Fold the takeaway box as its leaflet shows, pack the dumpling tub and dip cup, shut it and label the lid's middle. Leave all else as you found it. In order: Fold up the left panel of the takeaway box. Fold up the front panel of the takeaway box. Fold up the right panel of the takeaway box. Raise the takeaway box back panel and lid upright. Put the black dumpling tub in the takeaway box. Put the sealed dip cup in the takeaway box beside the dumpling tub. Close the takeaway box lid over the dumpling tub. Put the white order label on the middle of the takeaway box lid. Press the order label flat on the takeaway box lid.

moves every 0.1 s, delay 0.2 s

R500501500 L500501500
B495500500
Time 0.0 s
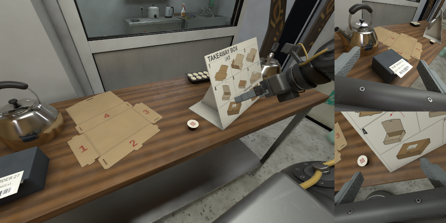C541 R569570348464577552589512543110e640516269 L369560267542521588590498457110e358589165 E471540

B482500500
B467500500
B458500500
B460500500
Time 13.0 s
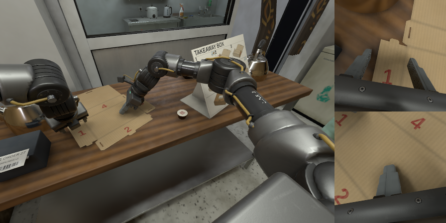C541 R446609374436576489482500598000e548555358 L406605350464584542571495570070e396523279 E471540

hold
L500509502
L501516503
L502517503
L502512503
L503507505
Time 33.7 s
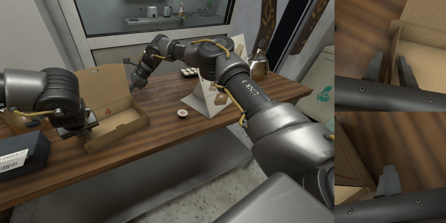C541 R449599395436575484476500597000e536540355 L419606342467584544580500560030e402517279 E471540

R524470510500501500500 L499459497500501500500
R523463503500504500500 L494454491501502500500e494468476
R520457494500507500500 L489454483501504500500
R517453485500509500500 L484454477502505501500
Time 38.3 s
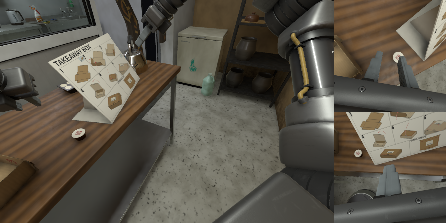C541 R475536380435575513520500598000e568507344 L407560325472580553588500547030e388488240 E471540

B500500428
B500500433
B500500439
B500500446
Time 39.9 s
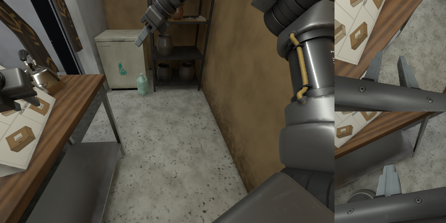C540 R474536380435575513519500598000e571508342 L407559325472580553588499548030e389488242 E471540

B558500500
B554500501
B547500501
B536500500
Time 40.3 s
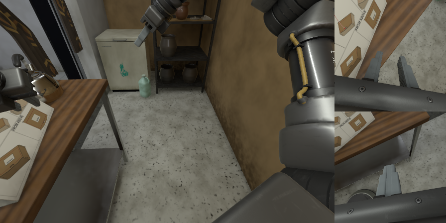C541 R474536380435575513519500598000e573507339 L407560325472580553588500548030e390488240 E471540

B524500500
hold
hold
L502498495
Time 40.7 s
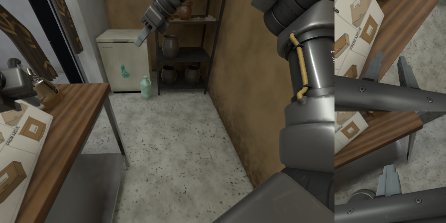C541 R474537380435575512519500598000e572507341 L407560325472581552588500547030e390488241 E471540

hold
R499503502
hold
hold
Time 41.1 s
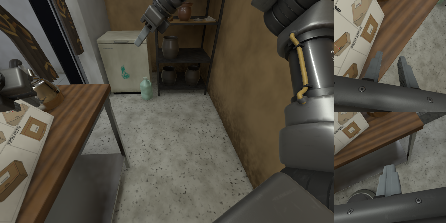C541 R474536380435575513519500598000e570507343 L407559325472580553588500547030e388488244 E471540

hold
hold
hold
hold
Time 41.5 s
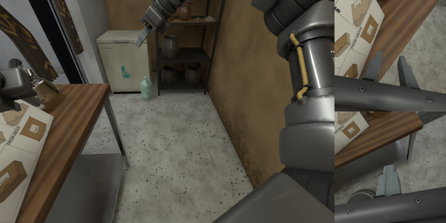C541 R474536380435575513519500598000e571507343 L407559325472580553588500547030e389488243 E471540

E503499
E518496
E545491
E578484
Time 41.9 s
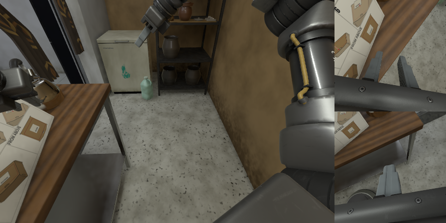C541 R475536380435575513520500598000e572507342 L407560325472580553588500547030e389488244 E472540

E609478
E632474
E644471
E644471
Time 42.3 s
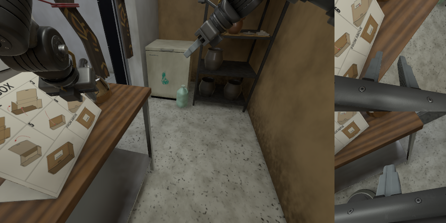C537 R528538378443575534552500586000e606509310 L446561350492580559599500514030e401490279 E491536

E631473
E609478
E577485
hold
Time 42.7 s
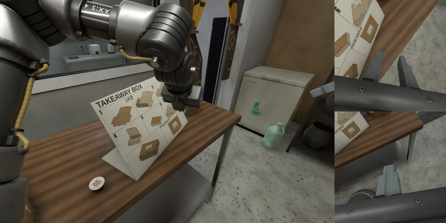C529 R609541334473575561591500541000e635512234 L526564358527580553589500455030e449493326 E526529

hold
hold
hold
hold
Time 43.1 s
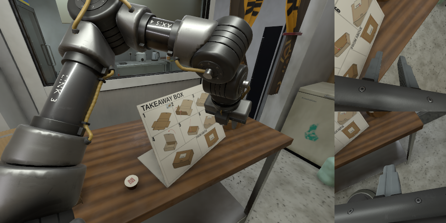C527 R629542310486575565598500521000e633513206 L552565350537580547579500438030e469494334 E538527

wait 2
L497489504500501501540
L493476510501502501540
L490464514501503501540
L487459517501504502540
L486453519502504502540
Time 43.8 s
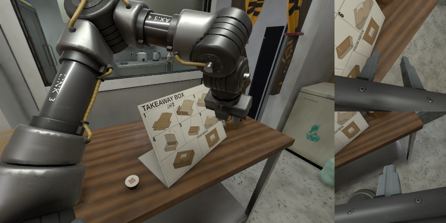C527 R629542309486575565598500521000e633513206 L551560352537580546577501437049e467492333 E538527

L486451521502504502533e481486486
L485450523502505503500
L482453526502505503500
L478459531502505503500
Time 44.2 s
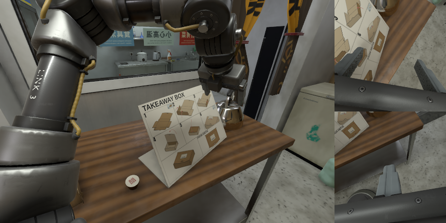C527 R629542309486575565598500521000e633513206 L546544358538580546574503433099e458488330 E538527

L475465538502505503500
L472473543502505503500
L470480545503505503500
L468489546503505502500
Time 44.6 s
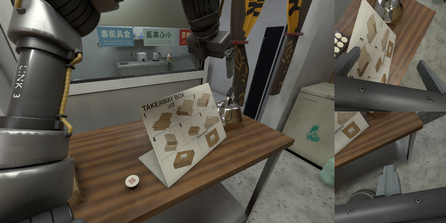C527 R629542309486575565598500521000e633513206 L537524372538581545568509427110e454485326 E538527

L467495548502504502500e494505506
L467502549502504503500e497506507
L468505549503505503500
L469513546503505503500
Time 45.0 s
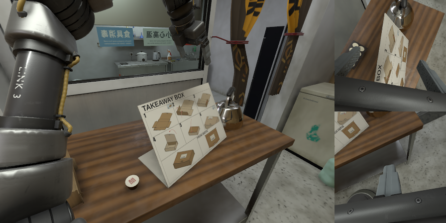C527 R629542309486575565598500521000e633513206 L526518388538581544563512423110e450487328 E538527

L470521544502505503500e496518521
L473532540502505503500e491523525
L477541535502505503500e485528526
L482548527503505503500e478529524
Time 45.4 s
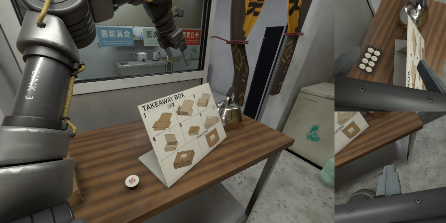C527 R629542309486575565598500521000e633513206 L513521408538581544556517419110e449491334 E538527

L486552521503505503500e475532523
L488555516502505502500e475533522
L489556514502504502500e476533520
L490558513502504502500e478535519
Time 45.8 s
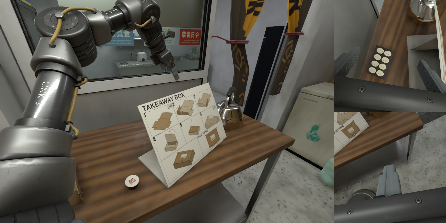C527 R629542309486575565598500521000e633513206 L505538421538582543549522416110e442503344 E538527

L491557513502505502500e483535518
L491557514501505502500
L491557514501505502500
L491554512502504502500
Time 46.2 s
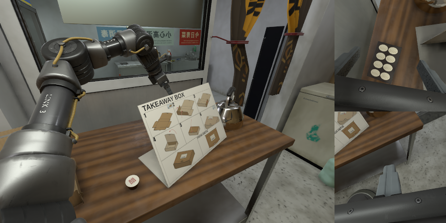C527 R629542309486575565598500521000e633513206 L500563428538582543542526413110e433518352 E538527

L492549511502504502500e492529510
L493542509502503502500e494526508
L494534508501502501500
L496520504
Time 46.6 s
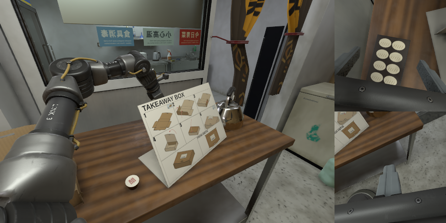C527 R629542309486575565598500521000e633513206 L497585433538582542536529411110e429530357 E538527

L498508501500501500500
hold
hold
hold
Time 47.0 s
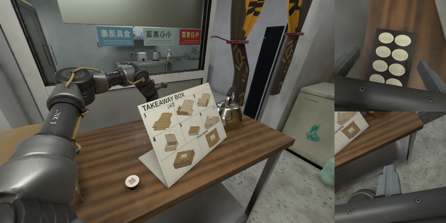C527 R629542309486575565598500521000e633513206 L495594435538582542533530411110e428535359 E538527

hold
L501512501
L502523502
L502533503
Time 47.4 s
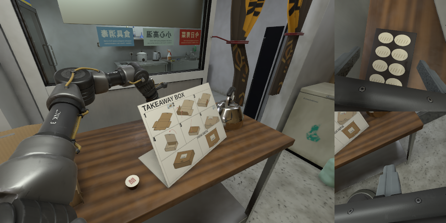C527 R629542309486575565598500521000e633513206 L495594435538582542533530411110e428535359 E538527

L501534504
L498526507
L496515510
L497507509498500499500
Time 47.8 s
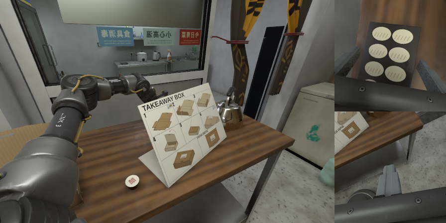C527 R629542309486575565598500521000e633513206 L496607437538583542533530411110e429541360 E538527

L499505505496500499500
L499505503494500498500
L499505502493500498500
L499506502492500497500
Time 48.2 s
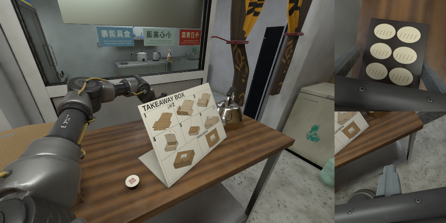C527 R629542309486575565598500521000e633513206 L495610440539584539533527410110e432543362 E538527

L500506500493500497500
L500504500495500498500
hold
hold
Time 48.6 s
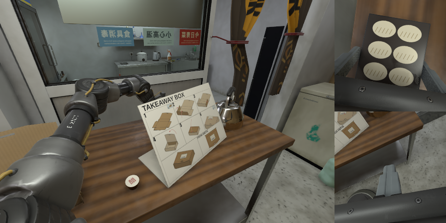C527 R629542309486575565598500521000e633513206 L494612440542585531534516407110e437545363 E538527

hold
L499501500500500500460
L499501500500500500460
L500501500500500500460
hold
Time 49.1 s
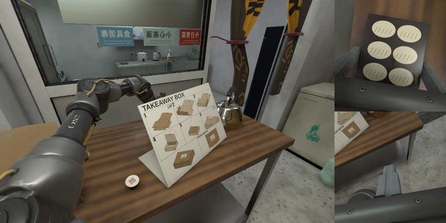C527 R629542309486575565598500521000e633513206 L494612440543586529534514407110e438545363 E538527

L500496500
L500488500
L500478500
L500473499
L500472498
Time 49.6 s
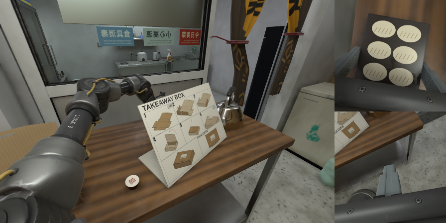C527 R629542309486575565598500521000e633513205 L494610440543586529534514407109e438544363 E538527

L501474499
L501481500
L500491500
hold
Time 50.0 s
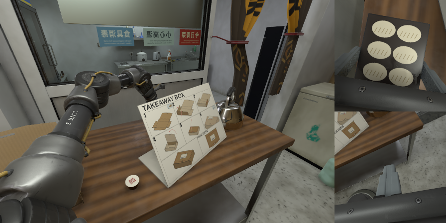C527 R629542309486575565598500521000e633513206 L494599440543586529534514407109e439538362 E538527

hold
hold
R497498496 L497489494
R495496492 L495478488
R493493489 L492468483
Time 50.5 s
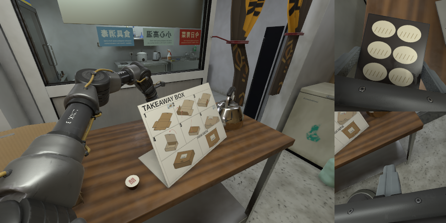C527 R629542309486575565598500521000e633513206 L494597440543586529534514407109e440537361 E538527

R492493488 L490463480
R491493489 L489457477
R491493489 L489455476
R491492489 L489453475
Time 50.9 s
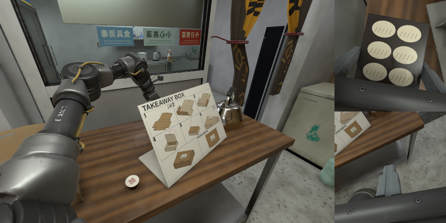C527 R627540307486575565598500521000e633512203 L492588436543586529534515407109e433531358 E538527

R492493489 L488453474
R493494489 L488453474
R494495491 L488454475e491473482
R496497495 L490457477e495473482
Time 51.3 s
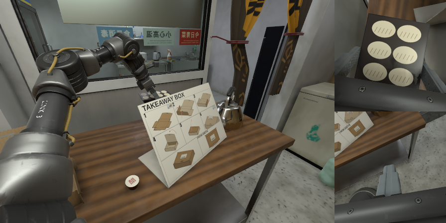C527 R623536302486575565598500521000e633510200 L487567425543586529534515407109e426522353 E538527

L491460479e496473480
L492466482e498477483
L493473485e500482487
L496485491
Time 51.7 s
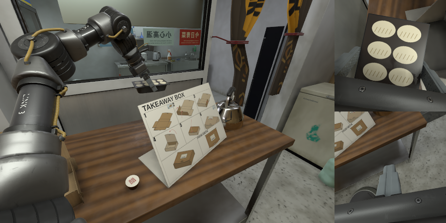C527 R621534300486575565598500521000e632510198 L482549415543586529534515407109e423511345 E538527

hold
R500501500 L500500500
hold
hold
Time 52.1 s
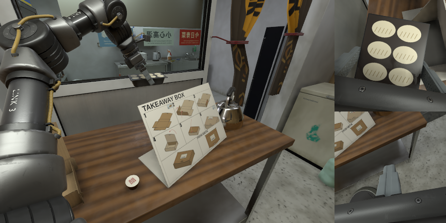C527 R621534300486575565598500521000e632510198 L480541411543586529534514407109e422507342 E538527

hold
hold
R501501498 L501500499
L501500499
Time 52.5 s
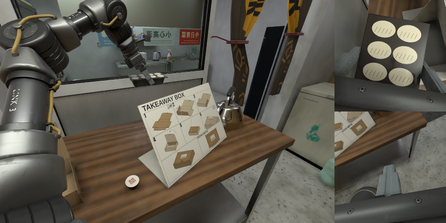C527 R621534300486575565598500521000e632510198 L480541412543586529534514407109e423507342 E538527

hold
hold
hold
B500500502
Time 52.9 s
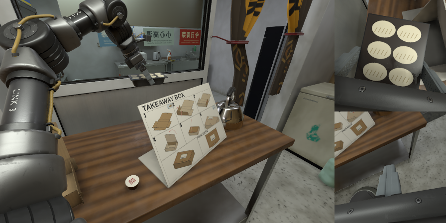C527 R621534299486575565598500521000e633510198 L480541411543586529534514407109e423507342 E538527

B499500507
B498500516
B497500525
R497500500 L497500499 B497500533
B496500541
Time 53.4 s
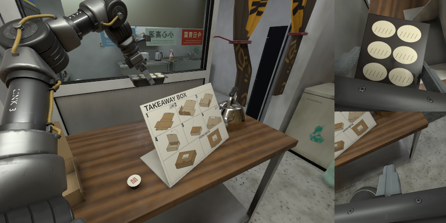C527 R621535299486575565598500521000e632510199 L480541411542586529534514407109e421507341 E538527

L498500500 B494500548
L498500499 B493500554
R499500499 B493500559
R499500500 B493500565
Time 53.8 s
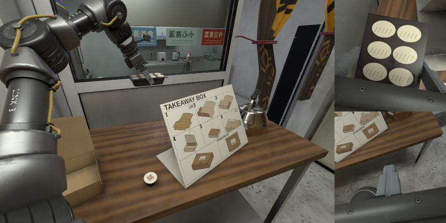C527 R621535299486575565598500521000e632510197 L480541411542586529534514407109e422507342 E538527

B492499572
L499501500 B492499576
B492499577
R499500499 B491499580
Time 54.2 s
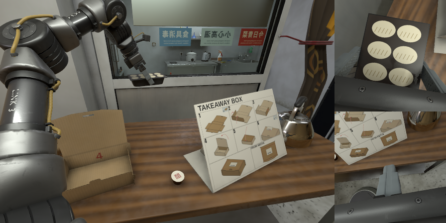C527 R621534300486575565598500521000e632510202 L480541411543586529534514407109e418507339 E538527

L500499498 B490499582
L499499498 B491499581
B491499582
B491499581
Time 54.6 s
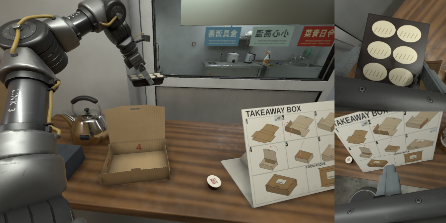C527 R621534300486575565598500521000e632510198 L479542411543586529534514407109e422507342 E538527

B491499579
B491499576
B492499572
B493499567
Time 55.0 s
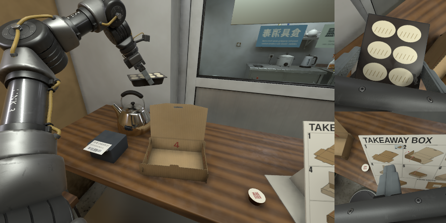C527 R621534300486575565598500521000e632510198 L479542411543586529534514407109e422507342 E538527

B493499562
L502500499 B493499557
B495499549
R501501498 B496500543
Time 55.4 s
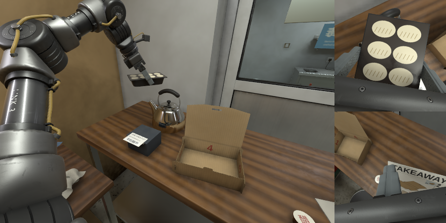C527 R621534300486575565598500521000e632510198 L479541411543586529534514407109e422507342 E538527

L502500499 B496500536
B496500529
R501501498 B498500521
L501500499 B499500513
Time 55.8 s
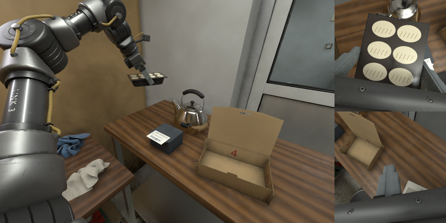C527 R621534300486575565598500521000e633510198 L480541411543586529534514407109e422507342 E538527

R501501498 L503500500
hold
hold
hold
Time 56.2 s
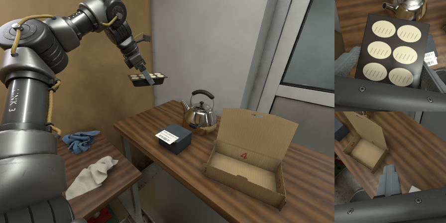C527 R621534299486575565598500521000e633510198 L480541411543586529534514407109e423507342 E538527

hold
hold
hold
L500500499
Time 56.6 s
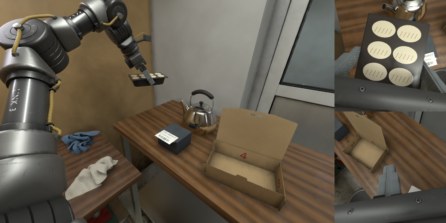C527 R621534299486575565598500521000e632510198 L480541411543586529534514407109e423507342 E538527

hold
hold
hold
E496501
E476509
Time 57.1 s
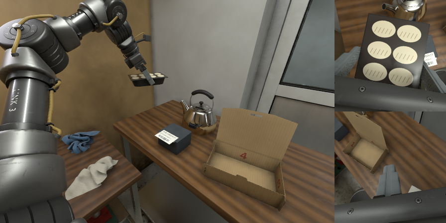C527 R621534299486575565598500521000e633510198 L480541411543586529534514407109e423507342 E538527

E445522
E415534
E399540
E405538
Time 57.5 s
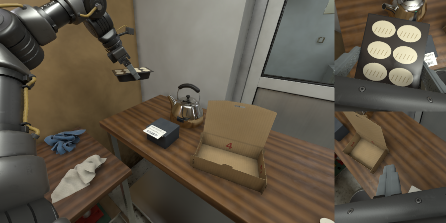C530 R610533315477575562594500534000e635509216 L456540407538586534546514412109e408505331 E530530

E431528
hold
hold
hold
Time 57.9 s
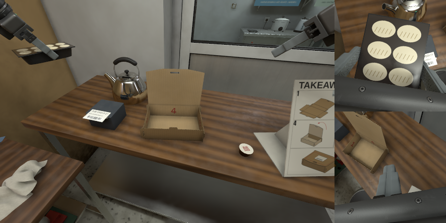C539 R570530351456575550575500566000e630505268 L392537379523586546575514436109e376502291 E509539

hold
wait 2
L502501498
L508504490500503500500
L516509481500505500500
